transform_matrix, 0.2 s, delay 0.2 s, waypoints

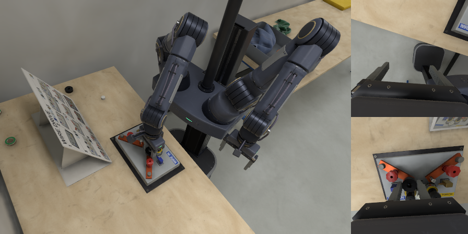R 432 54 937, 0 0 -100, -20 -98 0, 39. L 241 331 994, 0 0 -100, 0 -100 0, 110. Base. Camera 834 376 1791, -55 -33 -77, -65 75 15
right matrix: 0.979 -0.202 -0.002 0.432 -0.202 -0.979 -0.002 0.054 -0.002 0.002 -1.000 0.937; gripper: 0.039
left matrix: 1.000 0.000 -0.002 0.241 0.000 -1.000 0.000 0.331 -0.002 0.000 -1.000 0.994; gripper: 0.110
base: 0.000 0.000 0.000

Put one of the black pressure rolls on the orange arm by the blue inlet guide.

right matrix: 0.979 -0.202 -0.002 0.432 -0.202 -0.979 -0.001 0.054 -0.001 0.001 -1.000 0.925; gripper: 0.027
left matrix: 1.000 0.000 -0.001 0.241 0.000 -1.000 0.001 0.330 -0.001 -0.001 -1.000 0.994
base: 0.000 0.000 -0.001
